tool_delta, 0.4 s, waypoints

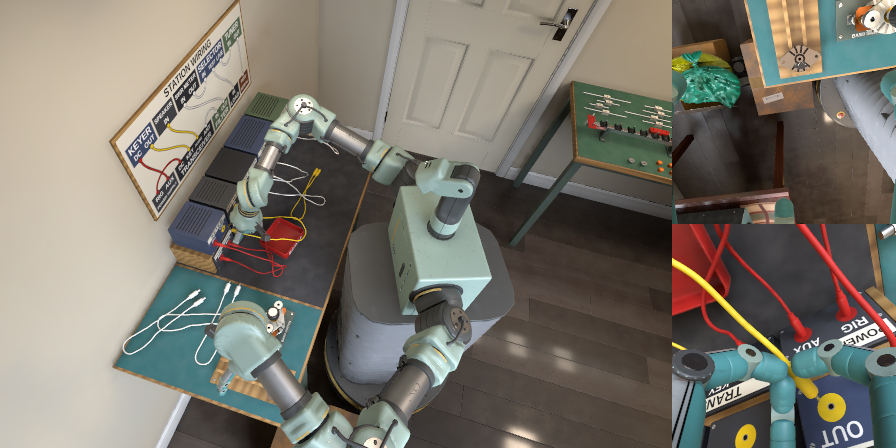R -241 1079 684, -26 96 8, -94 -23 -25, 4, tips 0 -6 132, 12 8 133, -9 4 131. L -119 880 219, 0 100 0, -6 0 100, 142, tips 0 82 147, 71 -41 147, -71 -41 147. Base. Camera 1190, 4 83 56, 100 -5 0

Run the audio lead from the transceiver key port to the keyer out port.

R505507494500500500496t500503498i494496496m503499498 L500500500 B500500500
